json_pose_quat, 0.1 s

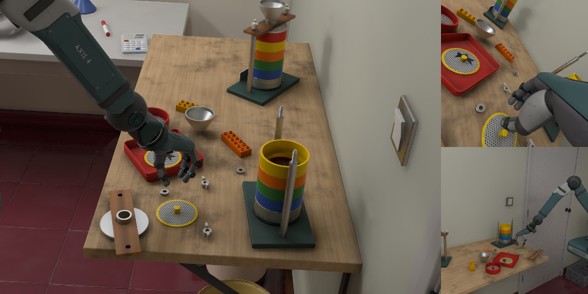R 410 397 74, 0 1 -100, 69 72 0, 26, tips 15 27 124, 22 68 125, 4 67 125. Base. Camera 654 -562 815, -13 82 -55, 98 19 5
{"arm": {"position": [0.410, 0.397, 0.074], "rotation": [0.003, -0.371, -0.929, -0.003], "gripper": 0.026, "thumb": [0.015, 0.027, 0.124], "index": [0.022, 0.068, 0.125], "middle": [0.004, 0.067, 0.125]}, "base": [0.000, 0.000, 0.000]}

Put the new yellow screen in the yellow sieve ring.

{"arm": {"position": [0.425, 0.369, 0.068], "rotation": [-0.001, -0.395, -0.919, 0.000], "thumb": [0.015, 0.026, 0.125]}}
